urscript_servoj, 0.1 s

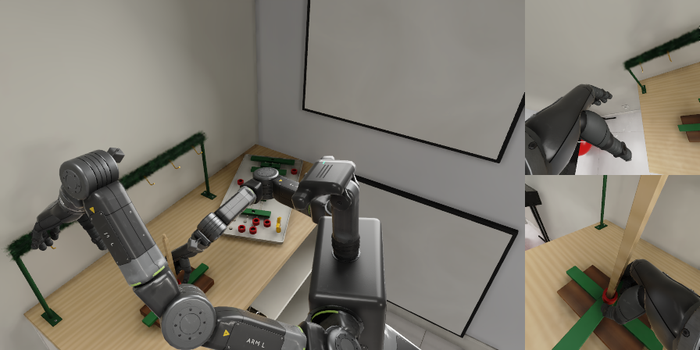R joints 88 36 -82 109 52 -64 89, 536 -24 80, 1 43 -90, 100 -3 -1, 21, tips 15 21 124, 15 72 125, 7 43 73, -10 41 64, -21 39 59. L joints 125 15 -47 43 53 -110 18, 594 203 479, 0 0 -100, -100 0 0, 96, tips 15 12 123, 21 -106 124, 4 -106 125, -13 -107 122, -28 -104 102. Torso joints 215. Base. Camera 90 654 1031, 18 -79 -58, -98 -21 -2
servoj([1.5282, 0.6308, -1.4311, 1.9092, 0.8989, -1.1236, 1.5575]) # right
rq_move(198) # right
set_thumb([0.015, 0.021, 0.124]) # right
set_index([0.015, 0.072, 0.125]) # right
set_middle([0.007, 0.043, 0.073]) # right
set_ring([-0.010, 0.041, 0.064]) # right
set_little([-0.021, 0.039, 0.059]) # right
servoj([2.1893, 0.2586, -0.8212, 0.7488, 0.9197, -1.9173, 0.3175]) # left
rq_move(0) # left
set_thumb([0.015, 0.012, 0.123]) # left
set_index([0.021, -0.106, 0.124]) # left
set_middle([0.004, -0.106, 0.125]) # left
set_ring([-0.013, -0.107, 0.122]) # left
set_little([-0.028, -0.104, 0.102]) # left
set_torso([0.215])
set_base([0.000, 0.000, 0.0000])

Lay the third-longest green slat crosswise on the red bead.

servoj([1.5342, 0.6410, -1.4261, 1.9139, 0.9112, -1.1254, 1.5493]) # right
rq_move(199) # right
set_middle([0.007, 0.044, 0.074]) # right
set_ring([-0.010, 0.040, 0.065]) # right
set_little([-0.021, 0.039, 0.060]) # right
set_base([0.000, 0.000, -0.0001])
